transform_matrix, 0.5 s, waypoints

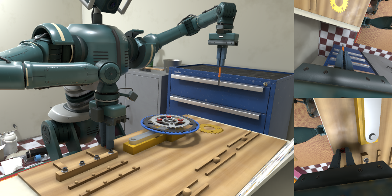R 345 -212 20, 0 0 -100, 100 -1 0, 16. L 408 346 233, 0 0 -100, -100 -3 0, 4. Base. Camera 875 -647 321, -64 73 -23, 75 67 4
right matrix: 0.006 1.000 0.002 0.345 1.000 -0.006 -0.001 -0.212 -0.001 0.002 -1.000 0.020; gripper: 0.016
left matrix: 0.026 -1.000 -0.003 0.408 -1.000 -0.026 -0.002 0.346 0.002 0.003 -1.000 0.233; gripper: 0.004
base: 0.000 0.000 0.000

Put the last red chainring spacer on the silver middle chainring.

right matrix: 0.007 1.000 0.002 0.352 1.000 -0.007 0.000 -0.198 0.000 0.002 -1.000 0.084; gripper: 0.000
left gripper: 0.000
